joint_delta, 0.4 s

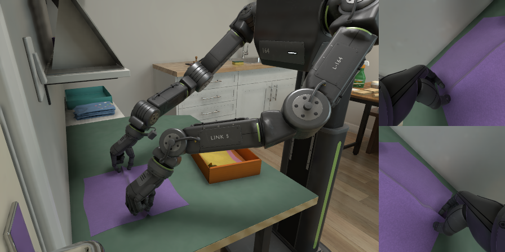R joints 43 12 -52 54 17 -49 40, 640 -108 12, -1 0 -100, 100 3 -1, 10, tips 13 23 104, 13 55 105, 6 37 61, -8 34 55, -18 33 50. L joints 41 13 -52 57 14 -51 44, 633 113 12, 0 0 -100, -100 -3 0, 8, tips 13 -25 104, 13 -56 105, 5 -36 57, -8 -33 52, -18 -33 47. Torso joints 798. Base. Camera 719 611 435, -38 -85 -37, -91 41 -1

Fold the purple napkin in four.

R500499500496502500498490t501513498i502489497m500500497r500500497l500500498 L499500500498501501499492t500490497i501511497m500499497r500499497l500499498 B500500500
